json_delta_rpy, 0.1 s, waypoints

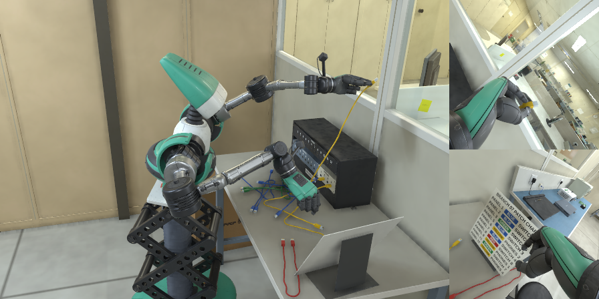R 489 -348 1047, 13 16 -98, 76 -65 -1, 14, tips 15 26 124, 15 68 126, 6 44 74, -10 40 66, -21 39 59. L 711 37 1366, 97 -25 -4, -24 -97 8, 0, tips 15 -37 124, 16 -60 125, 7 -45 63, -10 -43 56, -22 -42 50. Base. Camera 344 -1529 1776, -10 91 -41, 99 11 0

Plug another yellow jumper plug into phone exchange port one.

{"right": {"position": {"x": 0.3, "y": -0.2, "z": 0.9}, "rotation": {"roll": 0.3, "pitch": -0.4, "yaw": -0.7}, "thumb": {"thumb_x": -0.2, "thumb_y": 0.1, "thumb_z": 0.3}, "index": {"index_x": -0.1, "index_y": -0.2, "index_z": 0.0}, "middle": {"middle_x": -0.1, "middle_y": -0.2, "middle_z": -0.6}, "ring": {"ring_x": 0.0, "ring_y": 0.0, "ring_z": 0.1}, "little": {"little_x": 0.3, "little_y": -0.2, "little_z": 0.2}}, "left": {"position": {"x": 5.1, "y": 0.4, "z": -2.2}, "rotation": {"roll": -0.5, "pitch": -0.7, "yaw": 2.1}, "grip": 0.01, "thumb": {"thumb_x": 3.0, "thumb_y": -21.9, "thumb_z": -8.9}, "index": {"index_x": 3.5, "index_y": 21.5, "index_z": -9.9}, "middle": {"middle_x": 0.0, "middle_y": 0.0, "middle_z": -0.1}, "ring": {"ring_x": -0.1, "ring_y": -0.2, "ring_z": -0.1}, "little": {"little_x": 0.4, "little_y": 0.0, "little_z": -0.1}}, "base": {"forward": -0.1, "left": -0.2, "turn_left": 0.0}}
